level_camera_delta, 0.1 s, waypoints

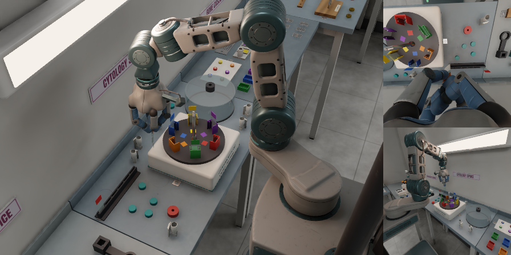R -122 833 864, -1 100 0, -96 -1 -28, 0, tips 0 -8 157, -23 0 96, 0 8 157, 16 0 128. Base. Camera 1055, -1 69 72, 100 1 0

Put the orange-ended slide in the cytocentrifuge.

R529505523500483499500t500504498i499500501m500492495r503500497 B500500500
